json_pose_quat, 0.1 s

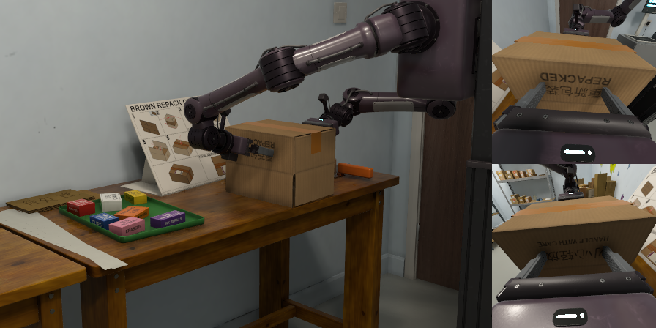R 488 -52 150, 17 94 -29, 98 -18 0, 110. L 526 170 151, -16 -94 -30, -98 17 0, 110. Base. Camera -505 1778 520, 54 -82 -21, -84 -55 0
{"right": {"position": [0.488, -0.052, 0.150], "rotation": [0.384, -0.616, -0.515, -0.456], "gripper": 0.110}, "left": {"position": [0.526, 0.170, 0.151], "rotation": [0.452, 0.517, -0.618, 0.381], "gripper": 0.110}, "base": [0.000, 0.000, 0.000]}

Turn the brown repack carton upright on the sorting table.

{"right": {"position": [0.489, -0.041, 0.174], "rotation": [0.420, -0.579, -0.481, -0.506]}, "left": {"position": [0.525, 0.157, 0.174], "rotation": [0.504, 0.481, -0.581, 0.422]}}
